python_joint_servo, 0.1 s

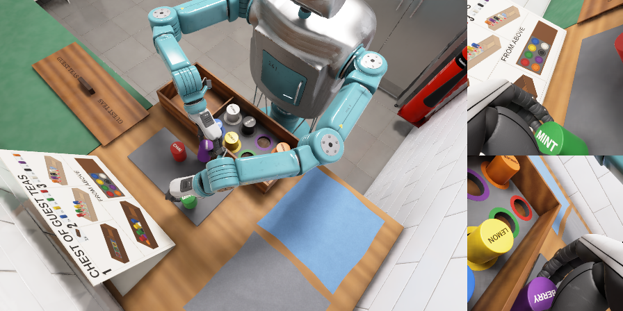R joints 103 25 -81 93 89 -59 -21, 563 7 89, 22 -2 -98, 8 100 0, 40, tips 15 18 124, 21 72 125, 4 74 125. L joints 99 14 -67 49 79 -66 -14, 721 80 84, 0 0 -100, -71 71 0, 40, tips 15 -18 124, 21 -72 126, 4 -73 125. Torso joints 173. Base. Camera 818 319 844, -34 -27 -90, -67 74 3
right.servo_j([1.801, 0.429, -1.418, 1.627, 1.555, -1.036, -0.368])
right.gripper.move(0.040)
right.move_thumb(0.015, 0.018, 0.124)
right.move_index(0.021, 0.072, 0.125)
right.move_middle(0.004, 0.074, 0.125)
left.servo_j([1.727, 0.238, -1.163, 0.851, 1.387, -1.158, -0.242])
left.gripper.move(0.040)
left.move_thumb(0.015, -0.018, 0.124)
left.move_index(0.021, -0.072, 0.126)
left.move_middle(0.004, -0.073, 0.125)
torso.move(0.173)
base.move(0.000, 0.000, 0.000)

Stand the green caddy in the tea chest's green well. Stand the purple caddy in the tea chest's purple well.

right.servo_j([1.877, 0.417, -1.404, 1.609, 1.619, -1.077, -0.328])
right.gripper.move(0.025)
right.move_thumb(0.015, 0.034, 0.121)
right.move_index(0.020, 0.062, 0.123)
right.move_middle(0.005, 0.068, 0.123)
left.servo_j([1.758, 0.231, -1.155, 0.838, 1.395, -1.186, -0.242])
left.gripper.move(0.025)
left.move_thumb(0.016, -0.034, 0.122)
left.move_index(0.021, -0.062, 0.124)
left.move_middle(0.004, -0.068, 0.124)
